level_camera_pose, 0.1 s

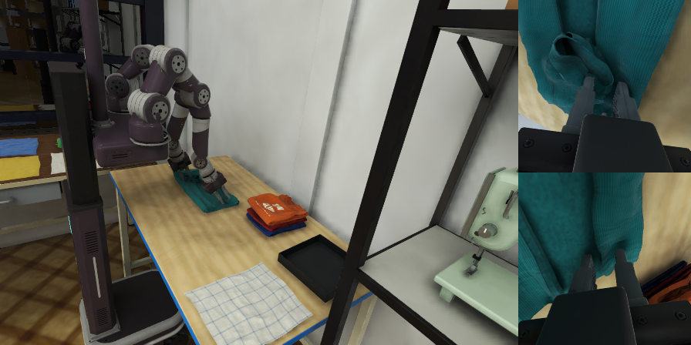R -83 682 1190, 49 86 16, 67 -49 56, 26. L -294 673 1365, 24 91 35, -81 38 -44, 26. Base. Camera 711, 5 41 91, 99 -11 0
R479671548549586516567451556026 L427668591524591535419538456026 B500500500

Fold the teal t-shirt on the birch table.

R478668547550585516567451556026 L426666590524591535419538456026
